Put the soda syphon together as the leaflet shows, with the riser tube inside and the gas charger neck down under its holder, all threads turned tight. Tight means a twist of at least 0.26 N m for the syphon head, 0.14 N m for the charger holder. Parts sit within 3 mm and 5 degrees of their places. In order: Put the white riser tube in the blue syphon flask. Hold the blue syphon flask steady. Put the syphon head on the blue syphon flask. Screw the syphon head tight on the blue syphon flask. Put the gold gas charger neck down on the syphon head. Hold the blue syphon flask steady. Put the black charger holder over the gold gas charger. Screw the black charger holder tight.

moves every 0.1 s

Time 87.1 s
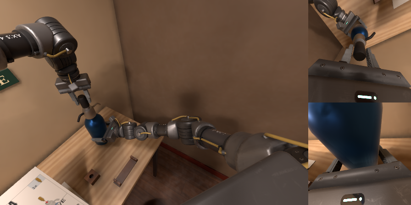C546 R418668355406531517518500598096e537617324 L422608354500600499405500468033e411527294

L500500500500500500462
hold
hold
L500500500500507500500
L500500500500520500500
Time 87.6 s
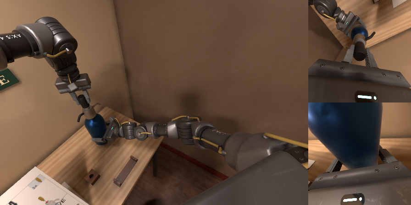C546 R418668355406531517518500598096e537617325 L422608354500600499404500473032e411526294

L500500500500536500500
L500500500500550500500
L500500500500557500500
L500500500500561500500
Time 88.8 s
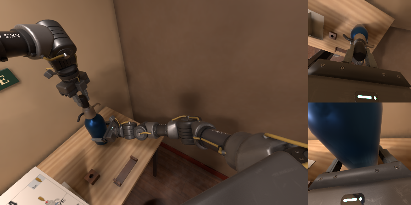C546 R418667355406531517518500598096e537617325 L422608354500600500543500590032e412521293

L500501500500562500500e498501500
L500501500500563500500e499502501
L500501500500563500500e499501500
L500501500500563500500e500500500
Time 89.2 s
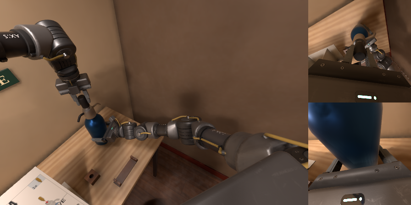C546 R418668355406531517518500598096e536617325 L422608354500600501596500529032e411522293

L500501500500562500500e501499500
L500501500500562500500e500501500
L500501500500562500500e500501500
L500501500500562500500e500501500
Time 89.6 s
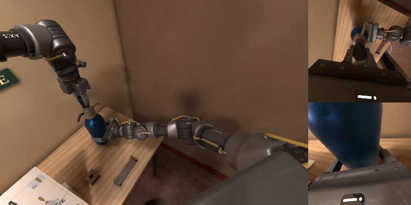C546 R418667355406531517518500598096e537617325 L422608354501600500587500450032e411522293

L500501500500562500500e500500500
L500501500500562500500e500500500
L500501500500562500500e500500500
L500501500500562500500
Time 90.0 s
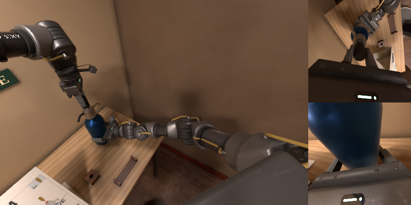C546 R418668355406531517518500598096e536617324 L422608354501600500532500405032e411522293

L500501500500553500500
L500500500500538500500
L500500500500520500500
L500500500500508500500
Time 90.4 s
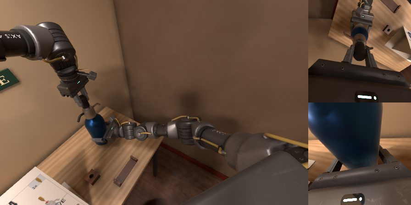C546 R418668355406531517518500598096e536617324 L422608354500600500478500403032e413519292

hold
hold
L500500500500500500516
hold
hold
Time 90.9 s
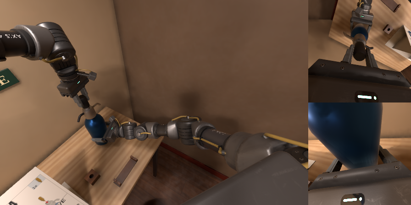C546 R418668355406531517518500598096e536617324 L422608354500600500477500403041e413519292

hold
L500500500500498500500
L500500500500490500500
L500500500500478500500
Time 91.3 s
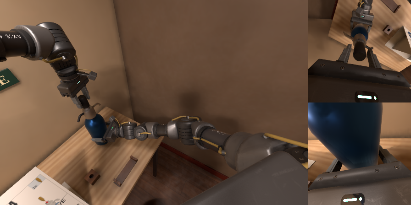C546 R418668355406531517518500598096e536617324 L422608354500600500478500402048e413519292

L500499500501460500500
L500500500500447500500
L500500500500440500500
L500500500500438500500
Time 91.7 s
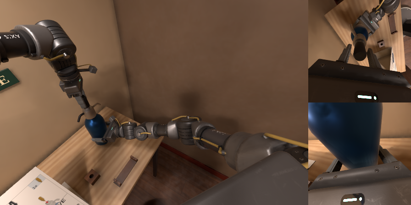C546 R418668355406531517518500598096e537617325 L422608354501600500542500409048e411523293

L500500500500437500500
L500500499500437500500e497509502
L500500499500437500500e500504502
L500499500500438500500e501499500
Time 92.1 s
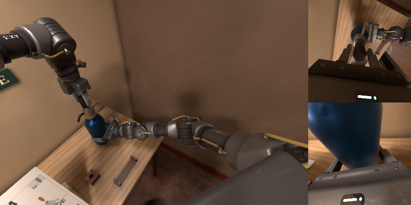C546 R418668355406531517518500598096e537617325 L422608354501600500592500460048e409526294

L500499500500437500500e501498500
L500500500500437500500e501501501
L500500500500437500500e501501501
L500500500500438500500e502500501
